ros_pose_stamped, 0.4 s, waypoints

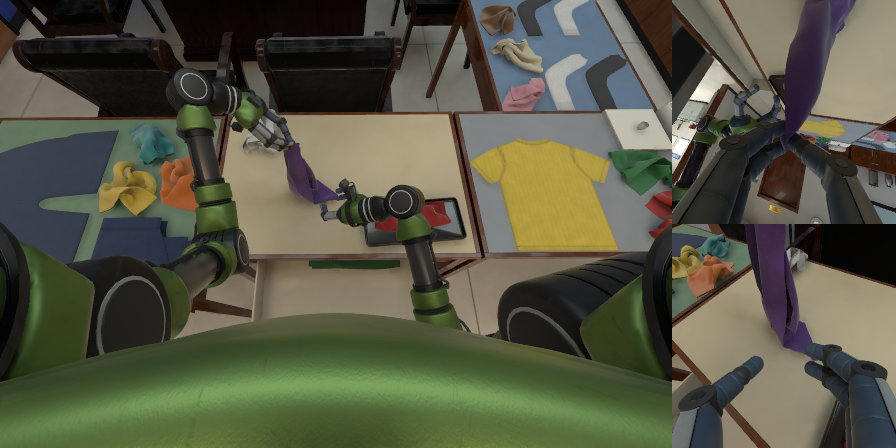R 428 8 947, 55 48 -68, 65 -76 0, 44, tips 0 -31 145, 12 30 146, -12 30 147. L 539 125 1062, -34 -72 -61, 94 -29 -18, 0, tips 0 7 146, 12 -3 147, -12 -1 147. Base. Head 0 69. Camera 89 1 1638, 36 0 -93, 0 -100 0
right_pose: {position: {x: 0.4279, y: 0.0081, z: 0.9470}, orientation: {x: -0.860, y: -0.320, z: -0.373, w: 0.138}}
right_gripper: {position: 0.0437}
right_thumb: {thumb_x: 0.0000, thumb_y: -0.0311, thumb_z: 0.1455}
right_index: {index_x: 0.0115, index_y: 0.0299, index_z: 0.1464}
right_middle: {middle_x: -0.0115, middle_y: 0.0296, middle_z: 0.1468}
left_pose: {position: {x: 0.5387, y: 0.1251, z: 1.0625}, orientation: {x: 0.698, y: 0.564, z: -0.398, w: 0.191}}
left_gripper: {position: 0.0000}
left_thumb: {thumb_x: 0.0000, thumb_y: 0.0065, thumb_z: 0.1460}
left_index: {index_x: 0.0115, index_y: -0.0031, index_z: 0.1473}
left_middle: {middle_x: -0.0115, middle_y: -0.0011, middle_z: 0.1473}
base: {forward: 0.0000, left: 0.0000, turn_left: 0.000}
head: {pan: 0.000, tilt: 1.198}

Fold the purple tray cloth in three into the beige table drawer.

right_pose: {position: {x: 0.4277, y: 0.0150, z: 0.9466}, orientation: {x: -0.868, y: -0.316, z: -0.360, w: 0.132}}
right_gripper: {position: 0.0441}
right_thumb: {thumb_x: 0.0000, thumb_y: -0.0314, thumb_z: 0.1454}
right_index: {index_x: 0.0115, index_y: 0.0300, index_z: 0.1464}
right_middle: {middle_x: -0.0115, middle_y: 0.0298, middle_z: 0.1467}
left_pose: {position: {x: 0.5414, y: 0.1677, z: 1.0121}, orientation: {x: 0.653, y: 0.624, z: -0.388, w: 0.183}}
left_thumb: {thumb_x: 0.0000, thumb_y: -0.0081, thumb_z: 0.1389}
left_index: {index_x: 0.0115, index_y: 0.0095, index_z: 0.1413}
left_middle: {middle_x: -0.0115, middle_y: 0.0106, middle_z: 0.1413}
